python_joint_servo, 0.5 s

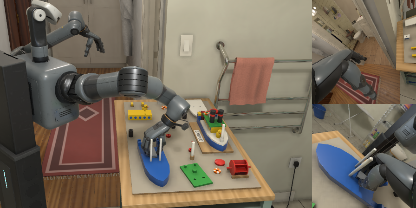R joints 48 119 -72 126 129 -84 -136, 268 -427 924, 1 1 -100, -82 57 0, 19, tips 17 30 123, 25 66 125, 6 65 125, -13 42 57. L joints 39 68 -12 126 64 -96 48, 548 261 1147, 0 0 -100, -100 0 0, 96, tips 17 13 122, 29 -106 123, 6 -107 125, -18 -107 121. Torso joints 652. Base. Camera -669 -1177 1711, 71 57 -42, 64 -77 4
right.servo_j([0.845, 2.074, -1.265, 2.202, 2.260, -1.465, -2.375])
right.gripper.move(0.019)
right.move_thumb(0.017, 0.030, 0.123)
right.move_index(0.025, 0.066, 0.125)
right.move_middle(0.006, 0.065, 0.125)
right.move_ring(-0.013, 0.042, 0.057)
left.servo_j([0.684, 1.195, -0.207, 2.194, 1.109, -1.680, 0.835])
left.gripper.move(0.096)
left.move_thumb(0.017, 0.013, 0.122)
left.move_index(0.029, -0.106, 0.123)
left.move_middle(0.006, -0.107, 0.125)
left.move_ring(-0.018, -0.107, 0.121)
torso.move(0.652)
base.move(0.000, 0.000, 0.000)

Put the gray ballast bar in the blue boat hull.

right.servo_j([0.845, 2.075, -1.266, 2.202, 2.260, -1.464, -2.376])
right.gripper.move(0.024)
right.move_thumb(0.017, 0.027, 0.123)
right.move_index(0.025, 0.069, 0.125)
right.move_middle(0.006, 0.068, 0.125)
right.move_ring(-0.014, 0.042, 0.057)
